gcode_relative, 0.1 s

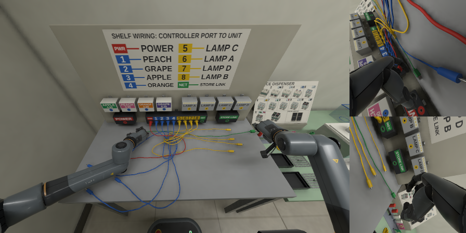R 483 -465 141, 27 -53 -81, 96 22 18, 16, tips 17 24 108, 26 68 109, 6 44 75, -13 40 67. L 578 215 55, 79 46 -40, -43 89 18, 41, tips 17 -7 117, 27 -85 119, 6 -44 75, -13 -40 67. Base. Camera 132 -2 621, 71 -2 -70, -3 -100 0

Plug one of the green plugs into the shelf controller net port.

T1 G91 G1 X0.0 Y0.0 Z0.0 A0.0 B0.0 C0.0 S16.0
T2 G91 G1 X3.4 Y0.8 Z-1.3 A0.0 B0.0 C0.0 S40.7
